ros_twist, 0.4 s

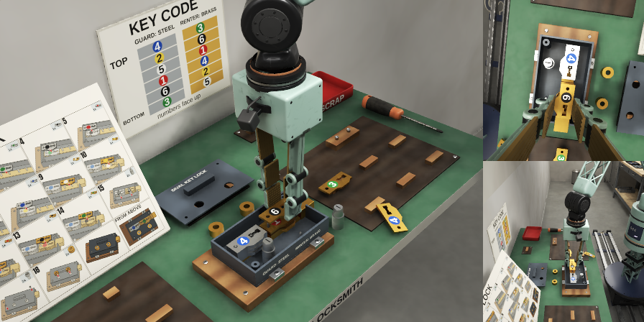R 811 118 87, 0 0 -100, 85 -52 0, 35. Base. Camera 619 887 750, 26 -77 -59, -96 -26 -8

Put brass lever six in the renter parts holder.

twist: {linear: {x: -0.073, y: -0.136, z: 0.046}, angular: {x: 0.00, y: 0.00, z: 0.00}}
gripper: {position: 0.021}
cmd_vel: {linear: {x: 0.000, y: 0.000}, angular: {z: 0.000}}
